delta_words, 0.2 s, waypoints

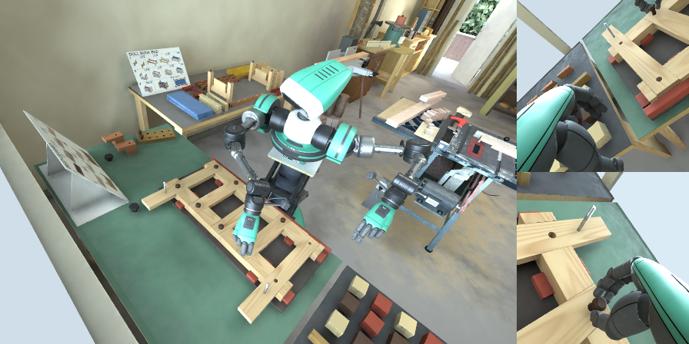R 88 771 485, 1 100 1, -21 1 -98, 16, tips 15 32 124, 24 63 125, 6 62 125, -10 43 56, -22 42 51. L 488 681 530, 0 100 -2, 71 1 70, 67, tips 15 -6 124, 24 -88 125, 6 -88 125, -10 -40 66, -22 -39 60. Base. Camera 849, 11 65 75, 99 -16 0

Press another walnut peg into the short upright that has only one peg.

R up 5 open 10t500492500i500506500m500506500r500498502l501498502 L away 1 cw 1 open 1t500500500i500500500m500500500l500500500 B500500500
